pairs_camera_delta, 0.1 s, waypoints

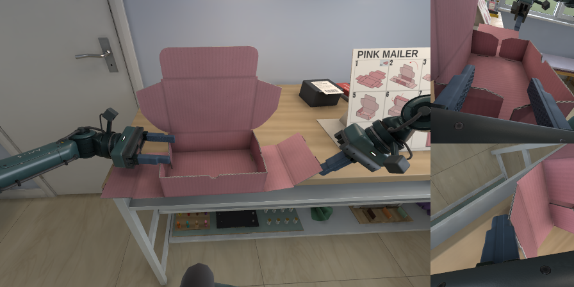R 265 63 490, -54 56 63, -83 -48 -30, 0. L -123 13 517, 100 6 5, -1 66 -75, 68. Base. Head -4 40. Camera 422, 0 -77 -64

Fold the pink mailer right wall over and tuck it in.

R: position x=-29 y=-27 z=-23 rotation rx=+0.0 ry=-3.6 rz=-0.4 | L: position x=-1 y=+10 z=+7 rotation rx=-1.1 ry=-0.6 rz=+0.8 grip=+1 | base forward=+0 left=+0 turn_left=+0.0 | head pan=-0.7 tilt=-0.3
